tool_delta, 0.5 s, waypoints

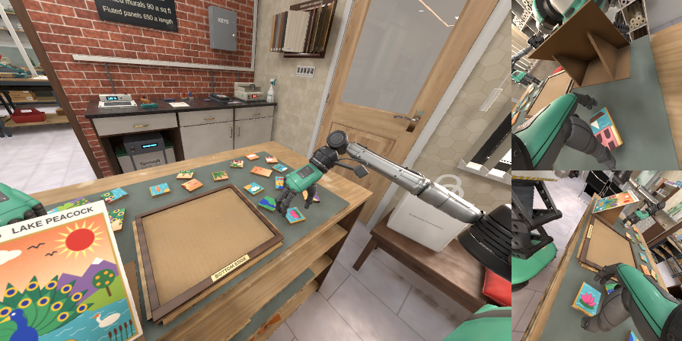R 146 356 383, 0 100 0, -93 0 -36, 72, tips 15 3 125, 24 90 126, 6 91 125, -10 40 66, -21 39 60. L -474 361 226, -1 100 -1, -94 0 35, 96, tips 15 11 123, 24 -104 124, 6 -105 125, -10 -40 66, -21 -39 60. Base. Camera 406, 4 52 85, 100 -7 0

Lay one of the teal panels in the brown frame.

R501499520500500500494t500502500i500499500m500497500r500500500l500500499 L500501501t500500501m500500500r500500499l500500500 B500500500
